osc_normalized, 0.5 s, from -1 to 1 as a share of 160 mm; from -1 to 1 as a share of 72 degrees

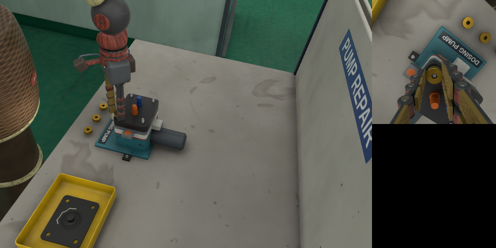R 478 -217 150, 0 0 -100, -31 95 0, 25. Camera 525 -852 737, 16 69 -71, 99 -13 10

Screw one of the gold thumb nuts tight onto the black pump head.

[0.001, 0.003, 0.000, 0.000, 0.004, -0.366, 0.78]
